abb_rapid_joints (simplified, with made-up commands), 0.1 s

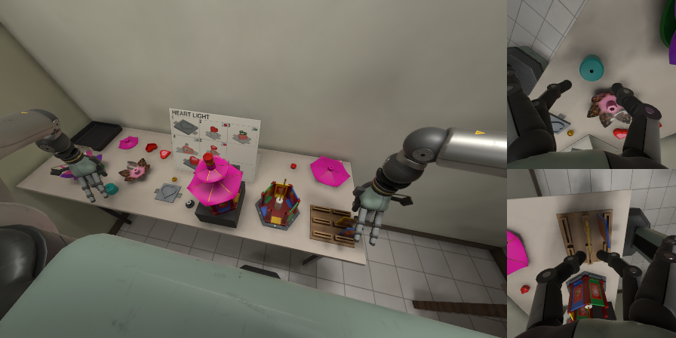R joints 111 51 -129 118 -67 7 -29, 427 -283 931, -10 0 -99, -99 -2 10, 15, tips 0 -18 145, 23 101 131, 0 15 147, -23 100 131. L joints 90 76 -124 49 -65 22 -75, 371 753 865, -2 -2 -100, 79 61 -3, 62, tips 0 41 145, 23 -103 129, 0 -39 147, -23 -103 129. Torso joints 780. Base. Head 13 53. Camera 126 18 1497, 58 13 -81, 22 -98 0
T_ROB_R: MoveAbsJ [111.1,50.8,-129.0,117.5,-66.6,6.9,-28.7], v10, fine, tool0;
T_ROB_R: g_MoveTo 15.2;
T_ROB_R: Set_thumb [0.0,-17.6,145.0];
T_ROB_R: Set_index [23.0,100.7,130.9];
T_ROB_R: Set_middle [0.0,15.4,146.9];
T_ROB_R: Set_ring [-23.0,100.5,131.1];
T_ROB_L: MoveAbsJ [90.5,75.6,-124.3,48.6,-64.8,22.0,-74.7], v10, fine, tool0;
T_ROB_L: g_MoveTo 61.8;
T_ROB_L: Set_thumb [0.0,40.9,145.1];
T_ROB_L: Set_index [23.0,-103.1,128.7];
T_ROB_L: Set_middle [0.0,-38.6,146.8];
T_ROB_L: Set_ring [-23.0,-103.1,128.7];
Set_torso [779.8];
Set_base [0.0,0.0,0.0];
Set_head [12.8,53.5];

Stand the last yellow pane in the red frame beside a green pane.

T_ROB_R: MoveAbsJ [108.3,51.8,-127.6,116.8,-66.7,4.8,-30.4], v150, fine, tool0;
T_ROB_R: Set_thumb [0.0,-17.8,144.5];
T_ROB_R: Set_index [23.0,103.2,128.9];
T_ROB_R: Set_middle [0.0,15.3,146.9];
T_ROB_R: Set_ring [-23.0,103.2,128.4];
T_ROB_L: MoveAbsJ [90.6,75.7,-124.3,48.7,-65.0,21.9,-74.7], v10, fine, tool0;
T_ROB_L: Set_thumb [0.0,40.4,145.1];
T_ROB_L: Set_index [23.0,-102.6,128.3];
T_ROB_L: Set_middle [0.0,-38.9,146.9];
T_ROB_L: Set_ring [-23.0,-102.6,128.3];
Set_base [0.0,0.1,0.0];
